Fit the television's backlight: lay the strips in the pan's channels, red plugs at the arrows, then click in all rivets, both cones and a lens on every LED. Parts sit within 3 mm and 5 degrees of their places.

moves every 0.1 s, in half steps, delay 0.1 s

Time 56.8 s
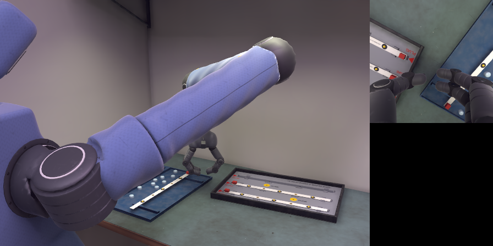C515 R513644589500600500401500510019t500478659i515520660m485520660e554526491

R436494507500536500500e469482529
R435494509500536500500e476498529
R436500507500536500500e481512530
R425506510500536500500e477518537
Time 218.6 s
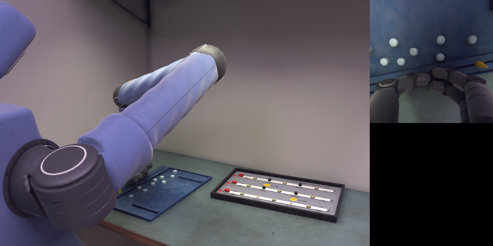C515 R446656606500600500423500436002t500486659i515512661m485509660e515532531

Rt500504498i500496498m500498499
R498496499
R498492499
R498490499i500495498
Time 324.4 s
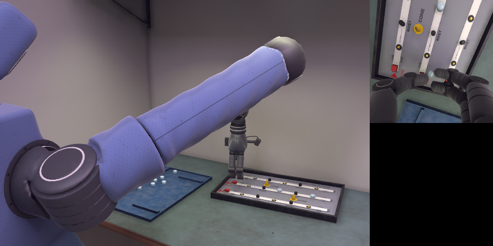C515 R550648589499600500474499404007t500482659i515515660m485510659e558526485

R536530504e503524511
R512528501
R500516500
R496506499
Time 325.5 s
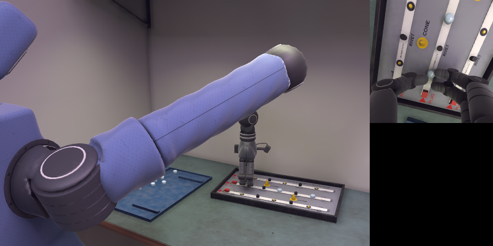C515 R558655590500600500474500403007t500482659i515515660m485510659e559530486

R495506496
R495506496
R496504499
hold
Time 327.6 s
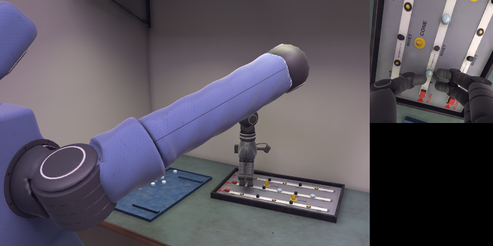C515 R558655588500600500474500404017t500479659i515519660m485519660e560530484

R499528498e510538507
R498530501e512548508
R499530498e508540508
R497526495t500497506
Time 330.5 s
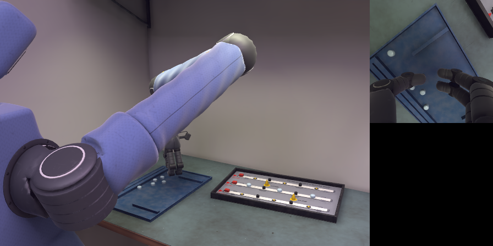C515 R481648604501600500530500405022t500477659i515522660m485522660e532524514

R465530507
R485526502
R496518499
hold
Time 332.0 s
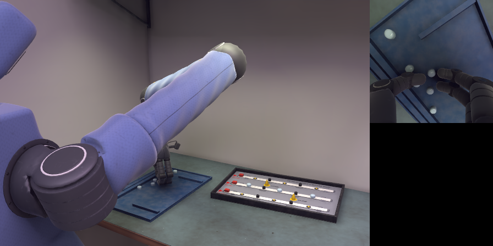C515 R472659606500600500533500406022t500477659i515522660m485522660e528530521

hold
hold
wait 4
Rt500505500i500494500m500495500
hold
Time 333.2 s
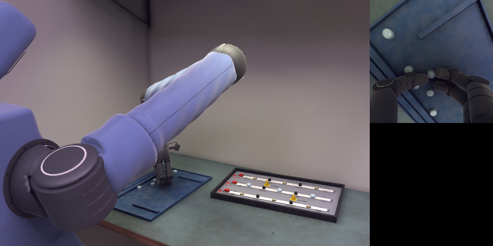C515 R472659606500600500533500405011t500482659i515516661m485516660e528531521

Rt500498500i500500499m500495500
Rm500495500
Rm500495500
Rt500503499i500497499m500500499
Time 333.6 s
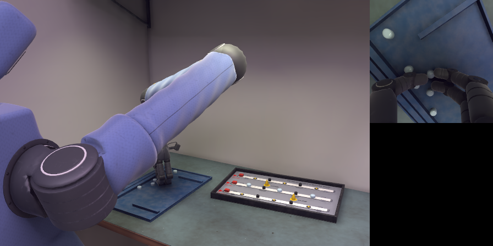C515 R472659606500600500533500405008t500481659i515514660m485510660e528531521

Rm500501499
hold
Rt500503499i500497499
hold
R498490499
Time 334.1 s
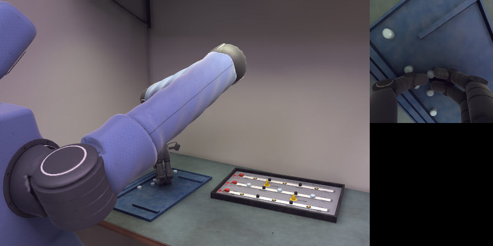C515 R472659606500600500533500405007t500482659i515514661m485510659e528531521

R496478499
R505464495500498500500
R520452489
R544450477500496500500
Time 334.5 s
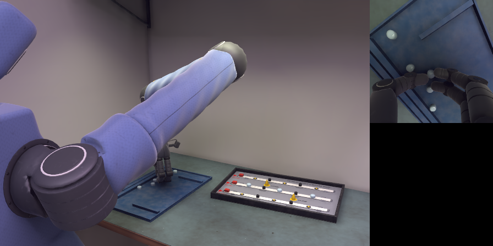C515 R473655606500600500533500406007t500483659i515514661m485510659e529529520

R568460465500492500500
R585474457500486500500e549478443
R592484453500480500500e550480439
R594488453500478500500
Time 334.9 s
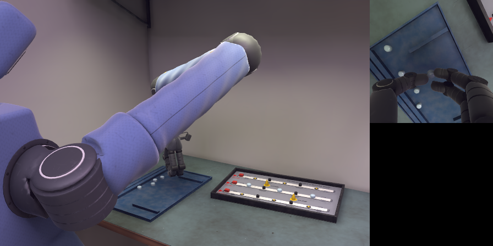C515 R487647599500600500539500408007t500483659i515514661m485510659e538522509

R593494455498478499500
R593496455498478499500
R592498453498476499500
R592498453501476498500e539494440
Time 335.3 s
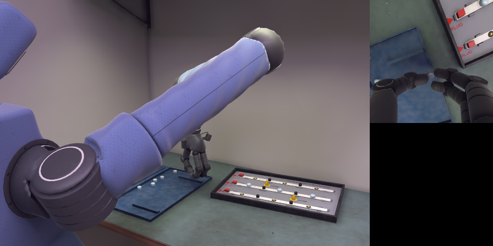C515 R508646589499600500554500416007t500483659i515514661m485510659e549520494

R593496455501478498500e535494441
R593496455500478500500e544514439
R591498455500478500500e550534439
R594498453499478498500e543526441
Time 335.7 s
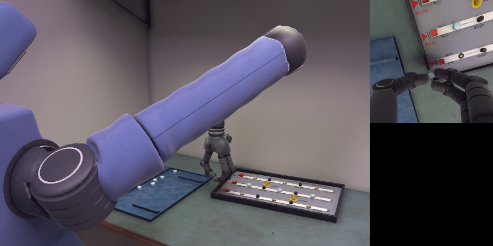C515 R527646580500600500567500426007t500483659i515514661m485510659e558520479

R594496453499476498500e532512445
R589496454500478500500e525504447
R592498453500478500500
R591502455501480498500
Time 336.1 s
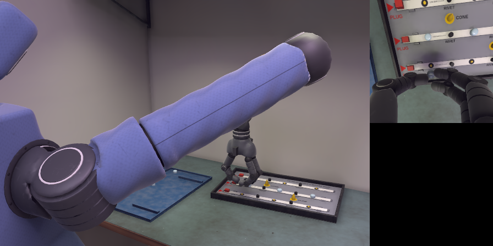C515 R551646568499600500580501440007t500483659i515514661m485510659e566523465

R591506457499484498500e527528456
R579516462498490499500e529544462
R558528470500494500500e523542475
R532532482
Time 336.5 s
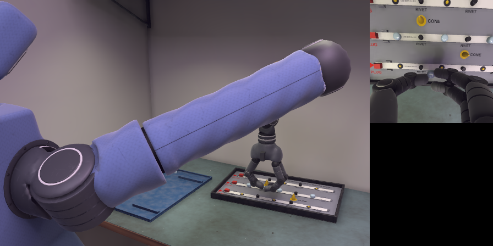C515 R570648559499600500587501451007t500483659i515514661m485510659e572528454

R510528492
R499518498
Rt500502499i500496498
hold
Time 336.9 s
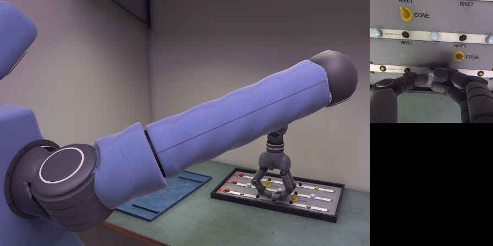C515 R575655556499600500588501452007t500483659i515514661m485510659e574532452

R498496499
hold
hold
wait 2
R500500500
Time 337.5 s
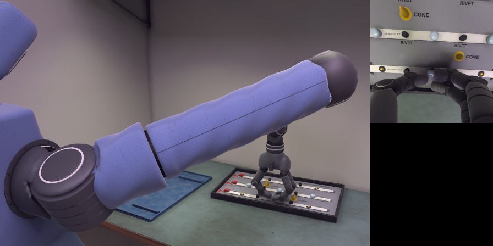C515 R575655556500600500587500452007t500483659i515514661m485510659e574532452

R502504499
R502506499
R500504500
R498502499
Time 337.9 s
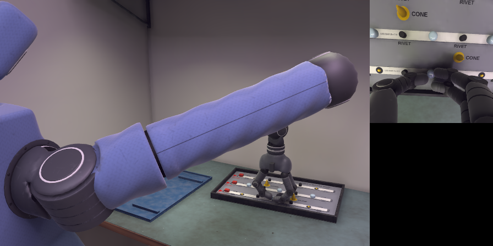C515 R576657556500600500587500452007t500482659i515514661m485510659e574533452

R496498499
hold
hold
Rt500501499i500497498
Rt500501500i500499500
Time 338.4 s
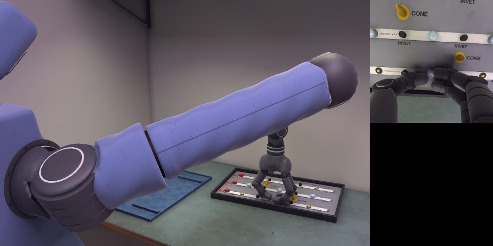C515 R576657556500600500587500452007t500482659i515514661m485510659e574533452

Rt500499500i500501500m500501500
Rt500498500i500503500m500503500
Rt500496500i500504500m500504500
Rt500495500i500505500m500506500
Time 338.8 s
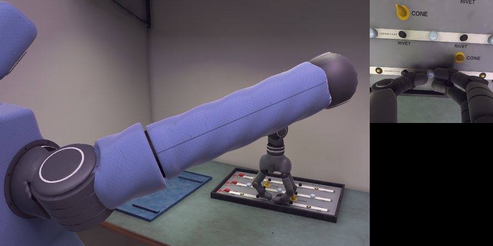C515 R576657556500600500587500452010t500481659i515515661m485511659e574533452

Rt500498500m500506501
R498496499m500505501
Rt500502500
Rm500502500
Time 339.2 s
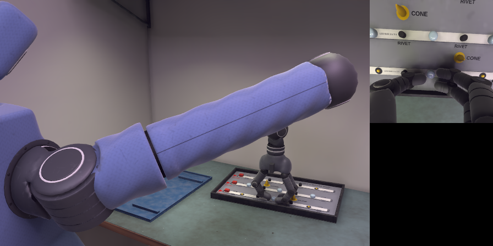C515 R576657556500600500587500452018t500478659i515519661m485517660e574533452

R498494499t500501499
R498486499
R501480498
R511482499
R521492500
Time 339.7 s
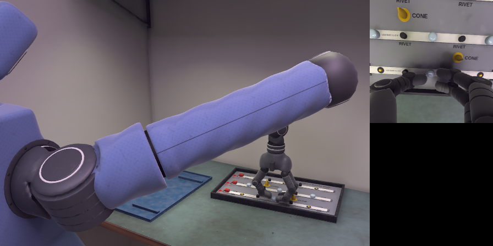C515 R576655556500600500587500452017t500480658i515519661m485519660e574532452

R515510500
R504526501
R496528501
R496530499t500499503e506528510
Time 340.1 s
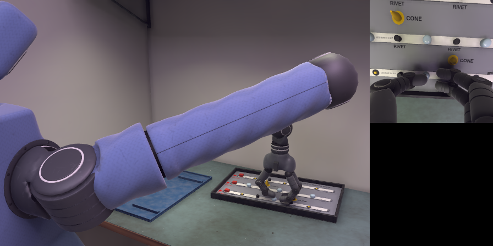C515 R579657557499600500588501452016t500481656i515519661m485519660e575534452

R501526498t500497505e506526510
R503524497t500495508e504520509
Rt500494510
Rt500493511
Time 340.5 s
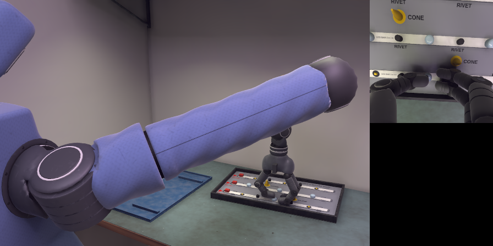C515 R578658557499600501588501452013t500484651i515519661m485519660e575536453

R503520497t500489512i500502499m500503500
R504510495t500487513
R503498497t500486514
R499478498t500486513i500501500
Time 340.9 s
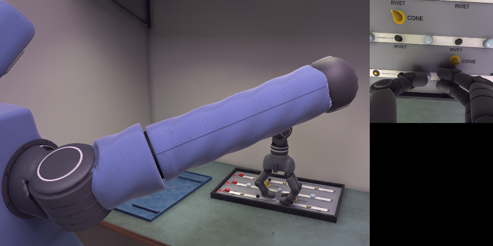C515 R579657557499600501588502452017t500481655i515521660m485521660e575536452

R492460500t500486511
R473456507
R452458516499498498500t500503496
R429470524499494498500t500508492
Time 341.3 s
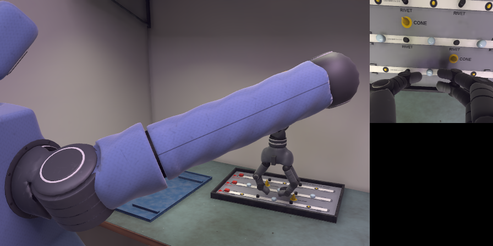C515 R576650558500600501588501452032t500467667i515521660m485522660e575533452

R413480530498490499500t500509492e480482542
R404490533500486500500
R401494535500482500500
R401498537500480500500
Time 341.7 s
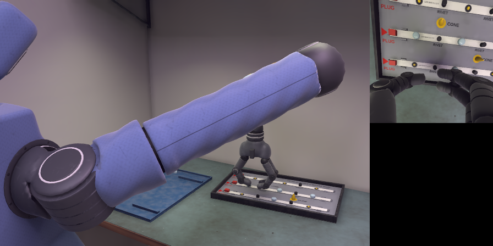C515 R557647565501600500592499460022t500476659i515521660m485522660e570528459

R403498535499480502500
R403498535499480502500e472492555
R401496535502478501500e468488557
R401496535500478500500
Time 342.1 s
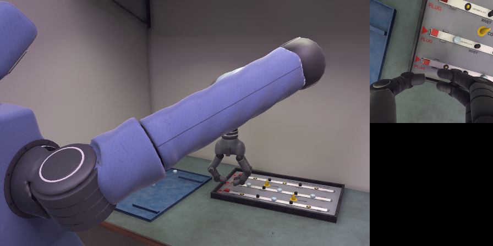C515 R536647574500600500597500475022t500477659i515521660m485522660e565526472

R403496535499480502500
R403498535501480502500
R403498535502480501500
R401498535500478500500e453494564
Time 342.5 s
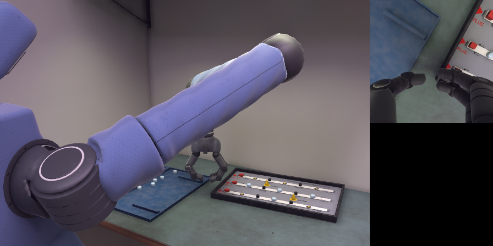C515 R515647582500600500600500490022t500477659i515521660m485522660e557524485

R401496535500478500500e449492565
R403496535500480500500e450496561
R401498535502480501500e450500559
R401498535502480501500
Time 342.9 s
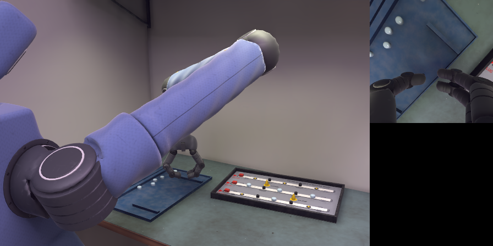C515 R496647589501600500600499505022t500477659i515521660m485522660e546521499

R403498535499482502500
R406506534499486502500
R408512533500488500500
R431522524
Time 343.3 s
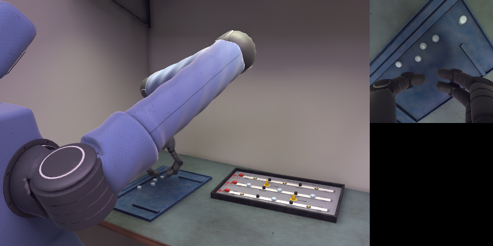C515 R472648598500600500598500519022t500477659i515521660m485522660e533522513

R452530516502498501500
R478530506
R491524502
R498510499
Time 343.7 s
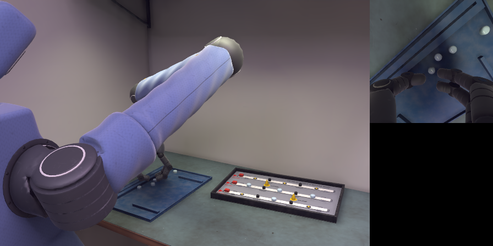C515 R464654601500600500598500521022t500477659i515521660m485522660e526526521

hold
hold
R498498499
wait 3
R499504498
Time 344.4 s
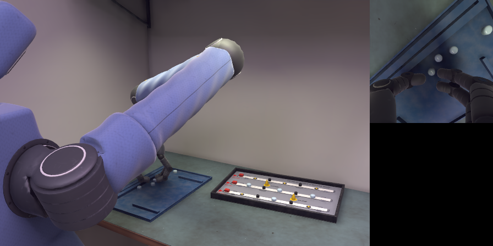C515 R464655602500600500598500521022t500477659i515521660m485522660e526527521

R499512498
R498518499e496510507
R498516499
hold
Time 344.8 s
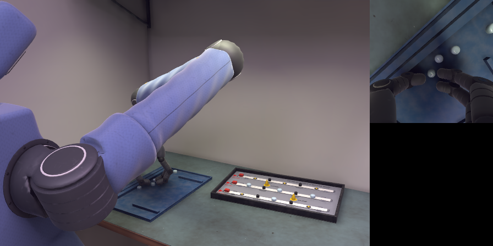C515 R464658601500600500598500521022t500477659i515521660m485522660e526528522

R498500499
R498498499
hold
hold
hold
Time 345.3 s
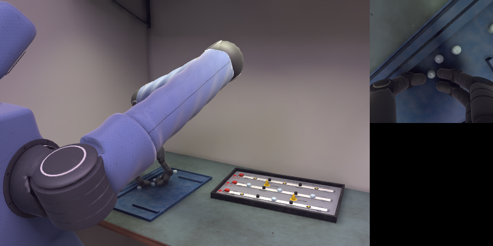C515 R464659601500600500598500521022t500477659i515521660m485522660e526529522

hold
Rt500503500i500495500m500495500
hold
Rt500503500m500495500
Rt500504500i500495500m500495500
Rt500504500i500495500m500495500
Rt500504500m500495500
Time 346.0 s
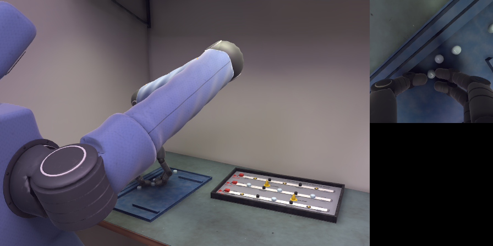C515 R464659601500600500598500521014t500480659i515516660m485516660e526529522

Rt500501500i500499500m500495500
Rt500499499m500495500
Ri500500499m500495500
Rt500502499i500499500m500500499
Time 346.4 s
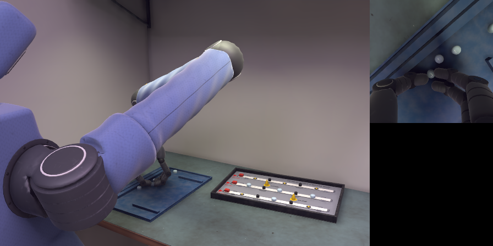C515 R464659601500600500598500521008t500482659i515514660m485511660e526529522

Rt500504499i500498499m500500499
hold
Ri500497499
Rt500502499
